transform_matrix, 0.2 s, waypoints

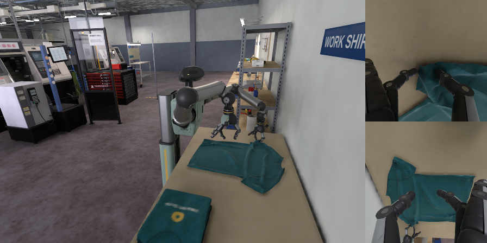R 367 -249 307, 8 1 -100, -100 1 -8, 45, tips 0 -32 145, 23 99 132, 0 30 147, -23 103 129. L 586 327 28, 0 -1 -100, 62 -79 0, 36, tips 0 28 145, 23 -103 129, 0 -26 147, -23 -103 129. Base. Camera 425 -1321 822, -29 89 -36, 95 29 -3
right matrix: -0.007 -0.997 0.075 0.367 -1.000 0.007 0.005 -0.249 -0.006 -0.075 -0.997 0.307; gripper: 0.045; thumb: 0.000 -0.032 0.145; index: 0.023 0.099 0.132; middle: 0.000 0.030 0.147; ring: -0.023 0.103 0.129
left matrix: 0.788 0.616 -0.003 0.586 0.615 -0.788 -0.007 0.327 -0.007 0.004 -1.000 0.028; gripper: 0.036; thumb: 0.000 0.028 0.145; index: 0.023 -0.103 0.129; middle: 0.000 -0.026 0.147; ring: -0.023 -0.103 0.129
base: 0.000 0.000 0.000

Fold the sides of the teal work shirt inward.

right matrix: -0.007 -0.997 0.076 0.368 -1.000 0.007 0.005 -0.249 -0.006 -0.076 -0.997 0.307; thumb: 0.000 -0.033 0.145; index: 0.023 0.103 0.129
left matrix: 0.788 0.615 -0.003 0.583 0.615 -0.788 -0.007 0.332 -0.007 0.004 -1.000 0.029; index: 0.023 -0.102 0.129
base: 0.001 0.000 0.000
